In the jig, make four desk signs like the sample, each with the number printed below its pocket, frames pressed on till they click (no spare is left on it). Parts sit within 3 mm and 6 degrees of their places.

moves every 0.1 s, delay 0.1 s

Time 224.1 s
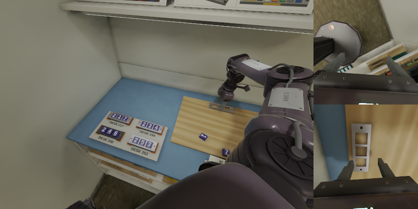C546 R604648391499600499476499403063e592555321 L447655250488599500438493578110e463618165 E466546

R509498504501506499500
R504499500
hold
hold
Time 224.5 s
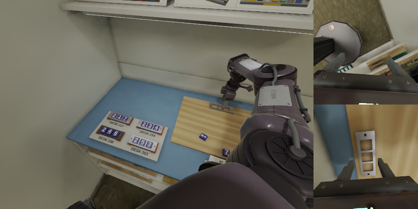C546 R608648393500600500468499405063e587556325 L447655250488599500437493578110e463618165 E466546

hold
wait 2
R498498496
hold
hold
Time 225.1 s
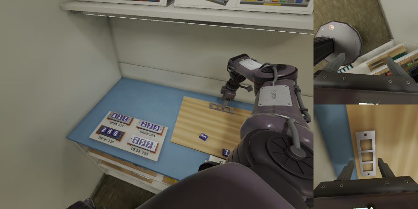C546 R608648393500600500468500405063e587556325 L447655250488599500437493578110e463618165 E466546

hold
R500507496
R501515495500501500500
R501517496
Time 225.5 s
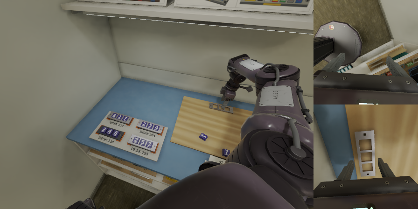C546 R608650392500600500468499405063e588556324 L447655250488599500437493578110e463618165 E466546

R500515497
R499510498
R499505498501500500460
R499501498501500500460
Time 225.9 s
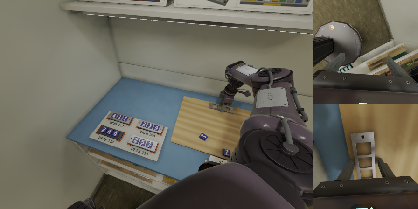C546 R608657392500600499467499406063e587559325 L447655250488599500437493578110e463618165 E466546

R500499498500500500460
hold
hold
R499499499500500500460
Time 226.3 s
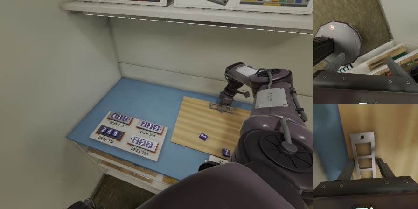C546 R608657392500600500467500406056e587559325 L447655250488599500437493578110e463618165 E466546

R499499498500500500490
R499499498500500500490
R500498498500500500490
R500493498
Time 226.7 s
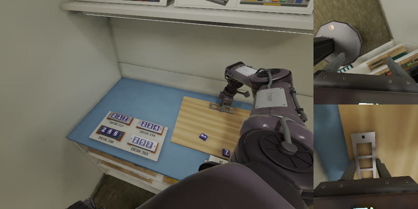C546 R608657392500600500467500406051e587559325 L447655250488599500437493578110e463618165 E466546

R499486498
R497480498
R492479496
R481482493
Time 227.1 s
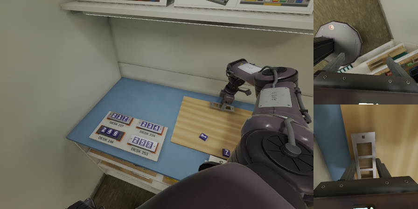C546 R607652392500600500467500406051e588557324 L447655250488599500437493578110e463618165 E466546

R469486490
R457491486
R447494484500500500500
R442496483
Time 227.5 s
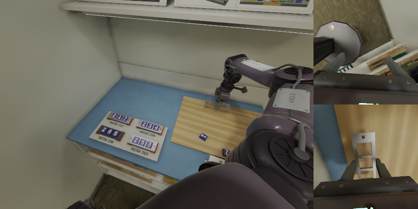C546 R595647388500600500467500406051e595554318 L447655250488599500438493578110e463618165 E466546

R441498482
R441499482
R441499483
R441499483e487497513
